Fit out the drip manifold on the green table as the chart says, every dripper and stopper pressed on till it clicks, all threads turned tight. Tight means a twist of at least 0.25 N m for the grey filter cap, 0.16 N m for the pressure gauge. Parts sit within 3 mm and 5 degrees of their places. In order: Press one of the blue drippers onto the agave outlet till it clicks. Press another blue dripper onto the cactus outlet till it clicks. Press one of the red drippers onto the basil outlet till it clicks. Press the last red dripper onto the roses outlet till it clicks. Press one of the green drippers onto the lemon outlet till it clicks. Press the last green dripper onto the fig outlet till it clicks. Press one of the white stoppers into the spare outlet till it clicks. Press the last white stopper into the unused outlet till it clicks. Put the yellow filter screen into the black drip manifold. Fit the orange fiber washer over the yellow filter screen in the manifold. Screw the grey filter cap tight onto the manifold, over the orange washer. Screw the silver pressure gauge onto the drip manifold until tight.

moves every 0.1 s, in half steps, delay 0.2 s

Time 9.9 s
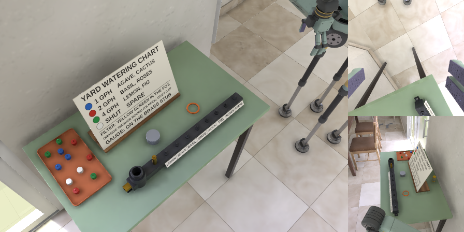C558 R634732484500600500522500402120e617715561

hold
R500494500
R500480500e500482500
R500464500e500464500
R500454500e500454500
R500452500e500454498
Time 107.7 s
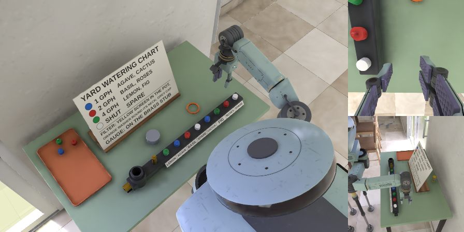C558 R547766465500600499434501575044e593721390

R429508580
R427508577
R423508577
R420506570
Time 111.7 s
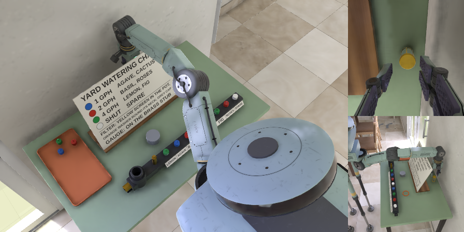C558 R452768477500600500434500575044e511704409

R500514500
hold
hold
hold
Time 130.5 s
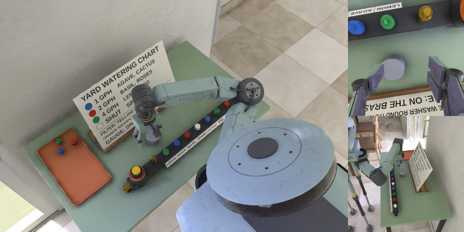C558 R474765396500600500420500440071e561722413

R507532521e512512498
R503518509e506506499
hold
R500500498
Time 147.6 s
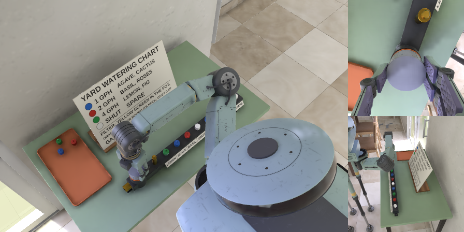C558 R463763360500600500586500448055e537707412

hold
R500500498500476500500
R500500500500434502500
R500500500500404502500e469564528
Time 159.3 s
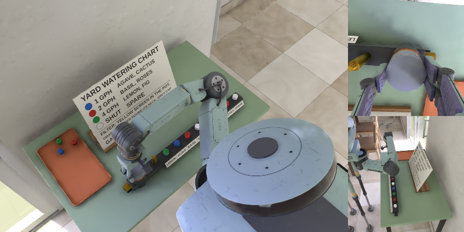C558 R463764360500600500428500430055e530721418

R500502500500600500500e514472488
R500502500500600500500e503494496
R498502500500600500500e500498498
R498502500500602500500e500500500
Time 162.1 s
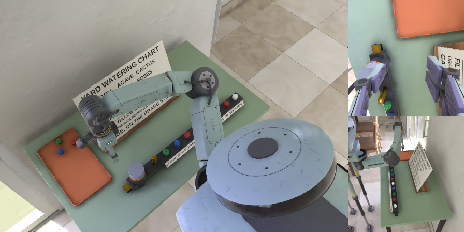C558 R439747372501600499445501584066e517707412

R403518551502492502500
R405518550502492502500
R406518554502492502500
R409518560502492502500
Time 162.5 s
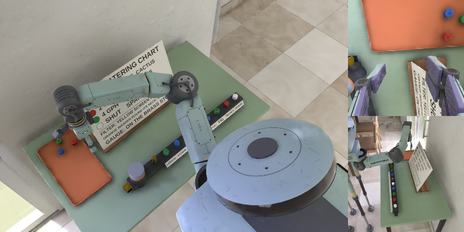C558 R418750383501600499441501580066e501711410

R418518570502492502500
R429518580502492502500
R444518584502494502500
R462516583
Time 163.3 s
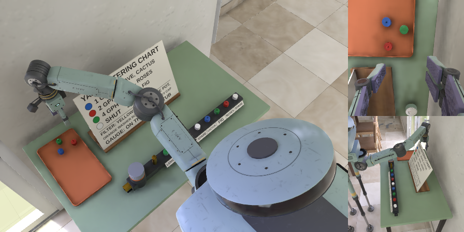C558 R390756413501600499434501575066e475718399

hold
hold
hold
R497492483500500500488
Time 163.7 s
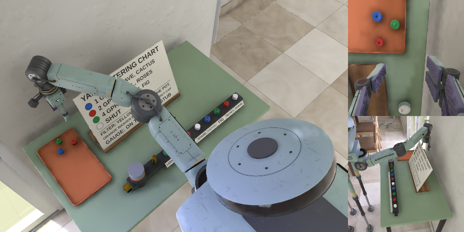C558 R389757418500600500434500575066e474719398

R494484465500502500500
R494478446500510500500
R500476439500522500500
R505478446500528500500
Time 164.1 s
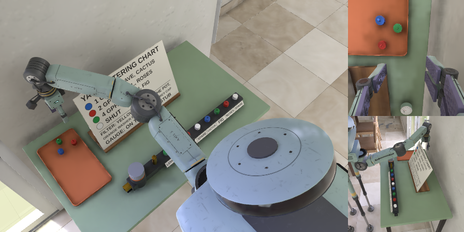C558 R388755414500600500434500575060e474718397

R508480453500532500500
R513484457498536500500
R516488462498534500500
R520490465498536500500
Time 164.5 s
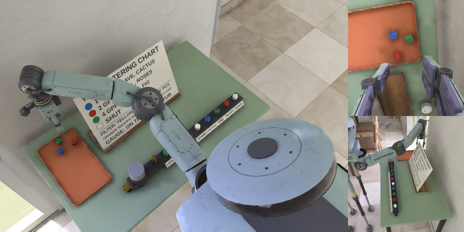C558 R389751402500600501451499587054e476714397

R524490465500536500500
R527492468500534500500
R527492468498534500500
R529492470498536498500
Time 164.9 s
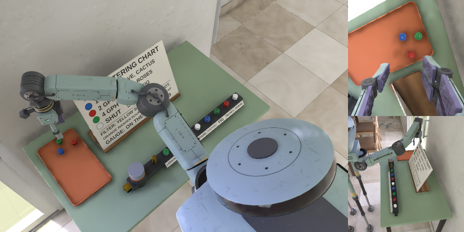C558 R393748394500600500476499597054e480711399

R531494472498534498500
R535494473500534500500
R534494475500534500500
R537494473498536500500
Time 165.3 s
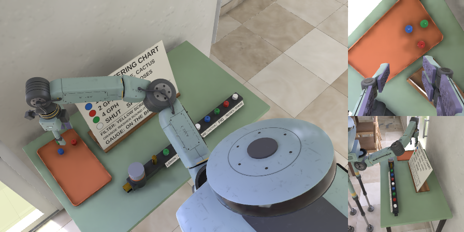C558 R400747387500600500502500600054e486708401

R536494475498536500500e529490511
R538494478498534500500e524502514
R536496479500534498500e520510515
R538496480500536498500e524502512
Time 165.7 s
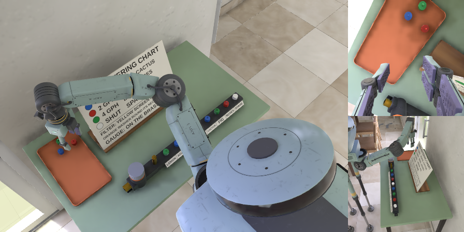C558 R408745381499600500529500596054e493705403

R540496480500534500500
R548494477498532500500e537490508
R552494476498528498500e532508515
R546494481500518498500e524514516
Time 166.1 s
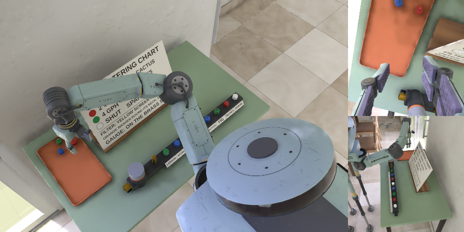C558 R416744377499600501553500585054e499705406

R533496485500508500500e521504509
R518498491
R507500497
hold
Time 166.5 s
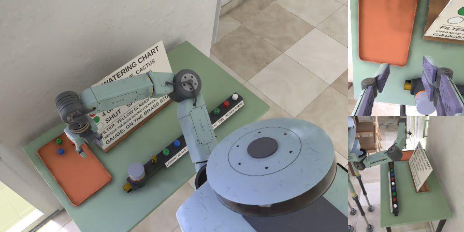C558 R426743372499600501565500576054e506705409

hold
hold
B500499500
B500496500
B500493500
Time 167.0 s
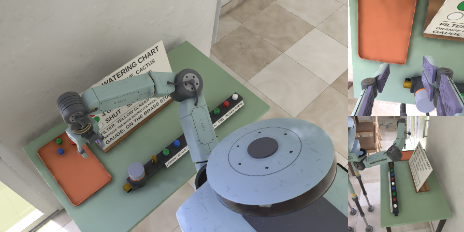C558 R427743372500600500565500576054e506705409

B500490500
B500487500
B500485500
B500483500
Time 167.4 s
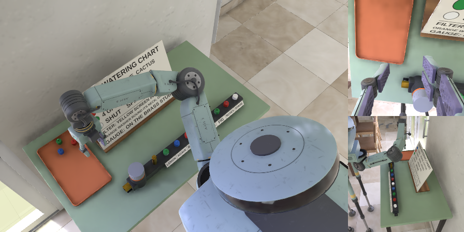C558 R429743374500600500565500576054e508705411

B500480500
B500477500
B500474500
B500472500
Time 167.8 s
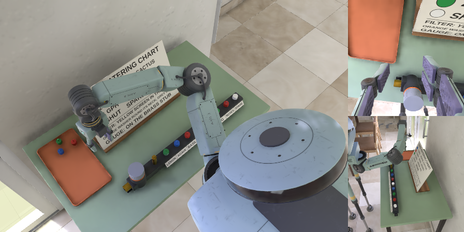C558 R435743379500600500565500576054e514705416

B500471501
B501468501
B501466500
B500465500
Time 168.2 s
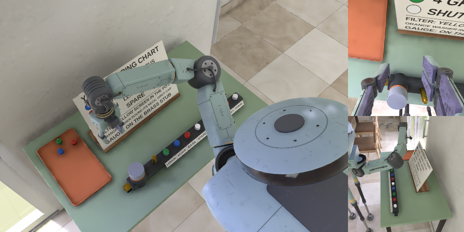C558 R444743387500600500565500576054e523705424

B500464500
B500462500
B500460500
B500458501
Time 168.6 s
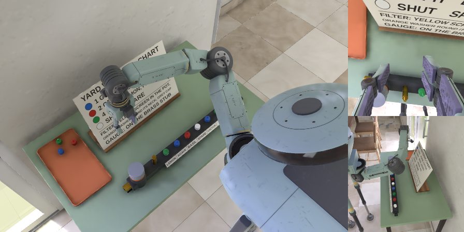C558 R455743397500600500565500576054e534705434

B500457501
B500457500
B500456500
B501456500
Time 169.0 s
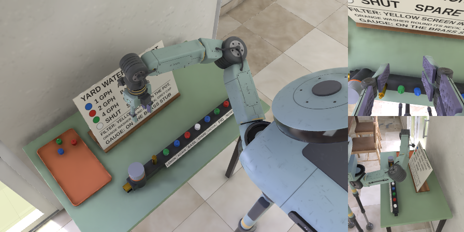C558 R469743409500600500565500576054e548705446

B501456500
B500456500
B500455501
B500456501
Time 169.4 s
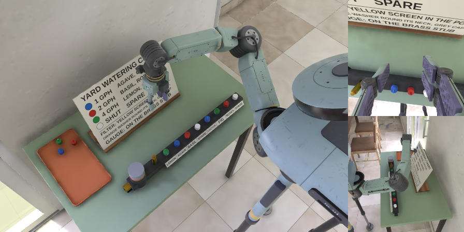C558 R483743422500600500565500576054e562705459

B500456500
B500457500
B500457500
B500458500
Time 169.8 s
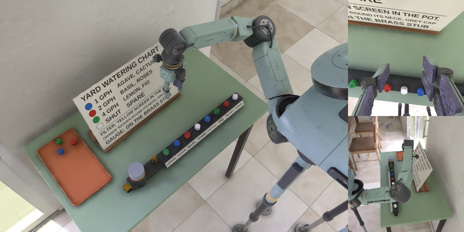C558 R498743435500600500564500576054e577705472

B501459500
B501460501
B500462501
B500463500
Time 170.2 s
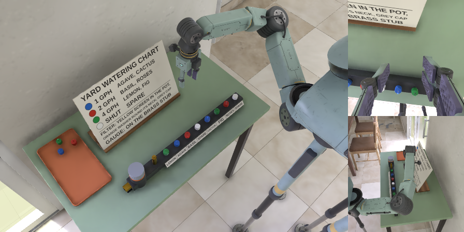C558 R512743448500600500564500576054e591705485

B500464500
B500466500
B500469500
B500471500
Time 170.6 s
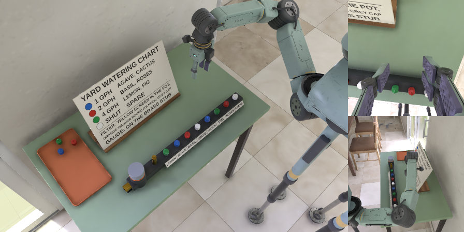C558 R524743459500600500564500577054e603705496

B500473500
B500475500
B500477501
B500480501
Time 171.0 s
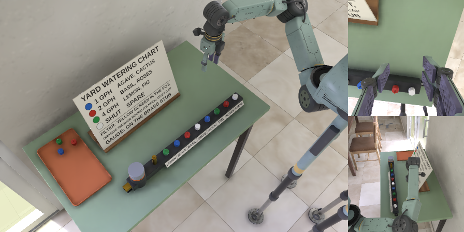C558 R534743468500600500564500577054e613705505

B501483500
B501485500
B500488500
B500490500
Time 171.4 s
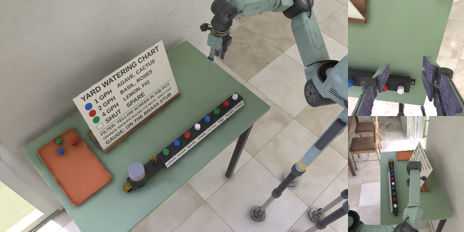C558 R541743473500600500564500577054e620705511

B500493500
B500496500
hold
B501498502
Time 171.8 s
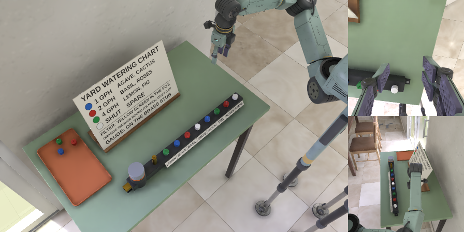C558 R544743477500600500564500577054e623705514

B502496506
B503493510
B505489514
B506486517
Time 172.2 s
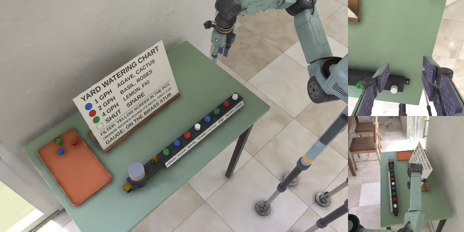C558 R544743476500600500564500577054e623705515

B507484520
B509482523
B511479528
B511477530
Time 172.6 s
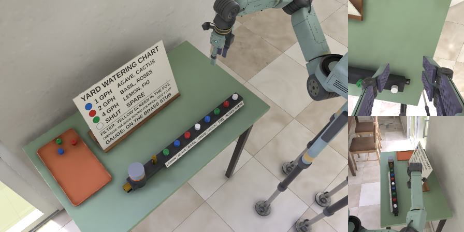C558 R543743475500600500560500580054e619705517

B512474534
B513472536
B515470540
B516469541
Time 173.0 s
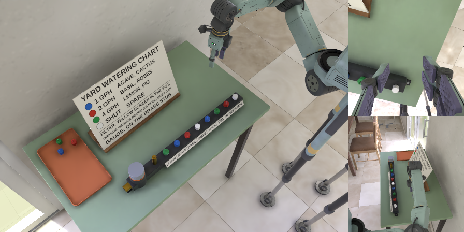C558 R540743472500600500552500585054e612705521

B518466545
B518465546
B518463548
B519461551
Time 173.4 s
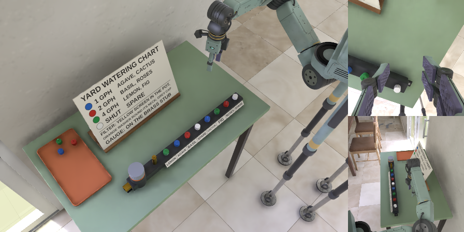C558 R536743467500600500540500591054e602705525

B521460553
B521460553
B521458555
R500500500 B522458556
